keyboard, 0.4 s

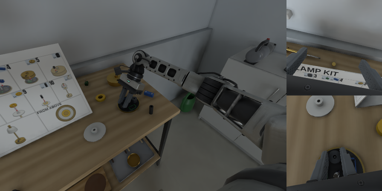R -92 402 373, -41 81 -42, -72 0 70, 25. L -485 96 337, -45 64 62, 81 0 58, 110. Base. Head -21 44. Camera 1234, 0 69 73, 100 0 0

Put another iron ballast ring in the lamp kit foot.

R> z15
